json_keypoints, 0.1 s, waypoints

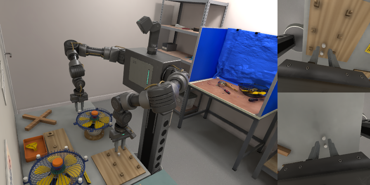R 431 -269 56, 0 0 -100, -99 13 0, 28. L 432 219 64, 0 0 -100, 99 -13 0, 28. Base. Camera 927 823 768, -63 -65 -42, -75 66 11
{"right": {"points": [431.0, -268.9, 176.3, 454.5, -272.2, 56.2, 406.8, -266.2, 56.3]}, "left": {"points": [431.7, 218.9, 183.6, 455.8, 216.3, 63.6, 408.2, 222.3, 63.5]}, "base": [0.0, 0.0, 0.000]}

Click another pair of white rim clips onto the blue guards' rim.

{"right": {"points": [430.6, -268.8, 159.1, 454.2, -272.1, 39.1, 406.5, -266.2, 39.2]}, "left": {"points": [431.9, 218.9, 167.4, 455.9, 216.3, 47.5, 408.3, 222.2, 47.4]}}
